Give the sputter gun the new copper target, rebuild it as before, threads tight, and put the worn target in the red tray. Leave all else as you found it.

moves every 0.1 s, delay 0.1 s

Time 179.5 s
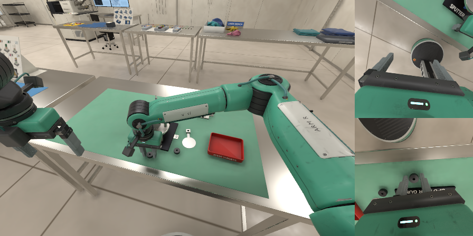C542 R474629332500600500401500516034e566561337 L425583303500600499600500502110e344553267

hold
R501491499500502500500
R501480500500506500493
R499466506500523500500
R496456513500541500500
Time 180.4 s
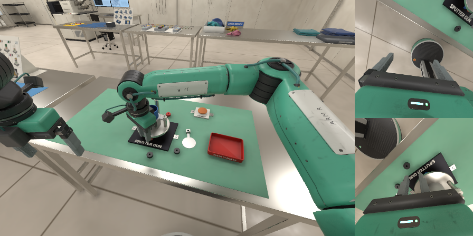C542 R470603342500600501445500583027e563545336 L425583303500600499600500502110e344553267

R487459536500554500500
R486464539500554500500e475476492
R486480539500554500500e471486494
R487498537501554499500
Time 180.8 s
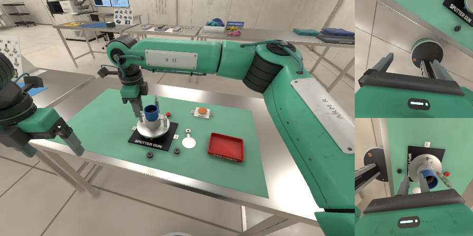C542 R465587358500600499521501598027e553536333 L425583303500600499600500502110e344553267

R492520527501554499500
R496533515501552500500
R500534505501537500500
R501525500501517500500
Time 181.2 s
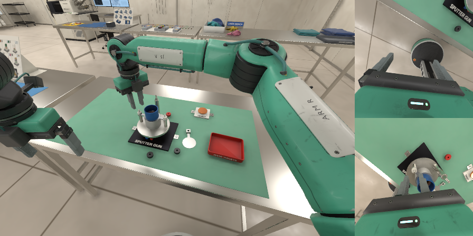C542 R462596368501600499583500556027e548540333 L425583303500600499600500502110e345553267

R501515498501505500500
R501508499500501500473
R501504499
hold
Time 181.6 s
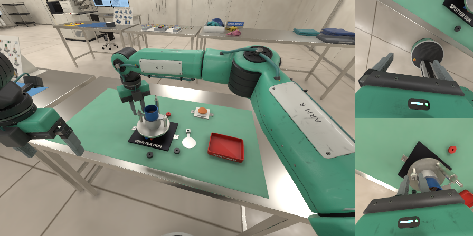C542 R461602368501600499587500549018e548542334 L425583303500600499600500502110e345553267

hold
hold
hold
R501490499
R501477499
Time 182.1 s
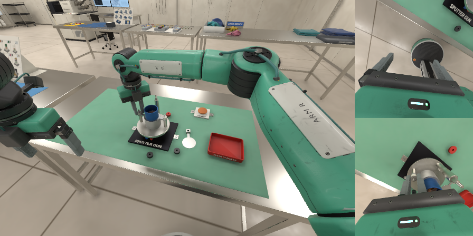C542 R461602368501600499587500549017e548542334 L425583303500600499600500502110e345553267

R501461499
R504453500501499500500
R516457507501497501500
R529467515500495501500
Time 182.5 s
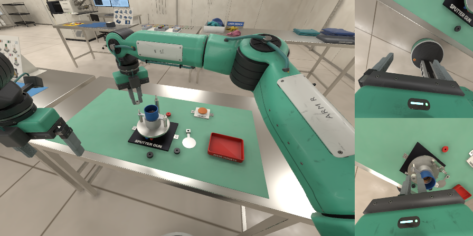C542 R464584369500600500586500551017e550534332 L425583303500600499600500502110e345553267

R542481523500495501500
R547494526500495500500
R548505526500495500500
R546512525500494500500
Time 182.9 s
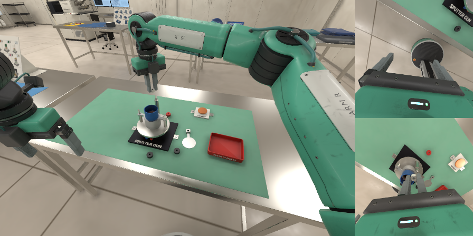C542 R480580378500600500583500556017e559533332 L425583303500600499600500502110e344553267

R544521524500494500500
R540529522500495500500
R531539517501495500500
R520546510501495500500
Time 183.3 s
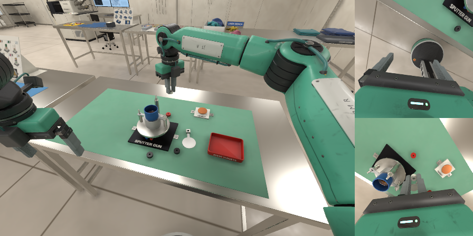C542 R497591389499600500578501563017e572539334 L425583303500600499600500502110e344553266

R510552504e506523504
R504553500e500525505
R501550499e499526504
R501546498
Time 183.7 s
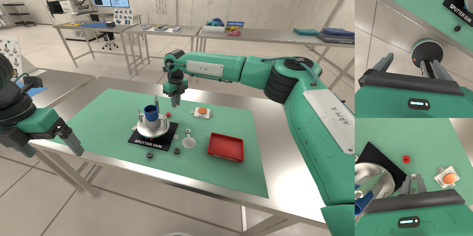C542 R501613390500600500576500565017e576548335 L425583303500600499600500502110e344553266

R501536499
R501525499
R500516499
R501512498
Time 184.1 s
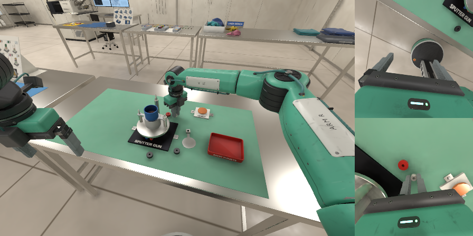C542 R501627391500600500576500565017e576557336 L425583303500600499600500502110e344553266

R501506499
hold
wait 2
R501499499
hold
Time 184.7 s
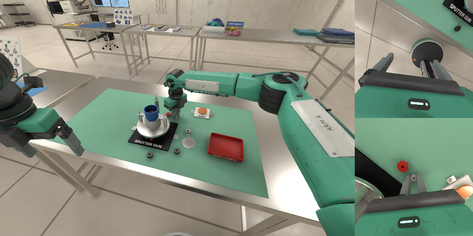C542 R501629390500600500576500565017e576559336 L425583303500600499600500502110e344553266

hold
hold
R501499499500500500512
hold
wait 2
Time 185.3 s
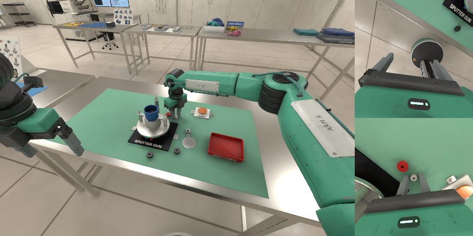C542 R501629390500600500576500565029e576558336 L425583303500600499600500502110e344553266

R501496499500495500500
R501487499500483500500
R500476497500473500500
R498464490500469501500
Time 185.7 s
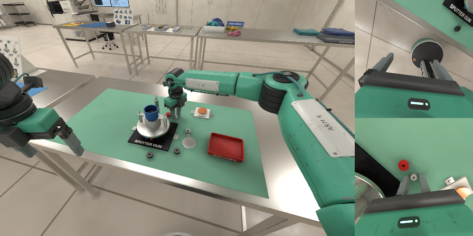C542 R501627390500600500568500573029e576558336 L425583303500600499600500502110e344553266

R495456483500469501500
R493455475500469500500
R490458469500469500500
R488462465500469500500
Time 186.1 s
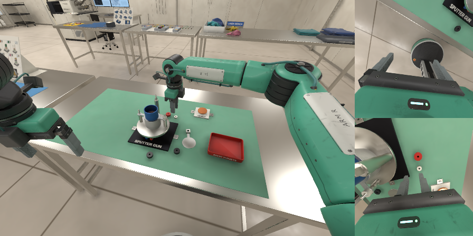C542 R498611384500600500529500596029e578550335 L425583303500600499600500502110e344553266

R487466462500469500500
R486472459499469500500
R487483461499469500500
R491500470499470500500
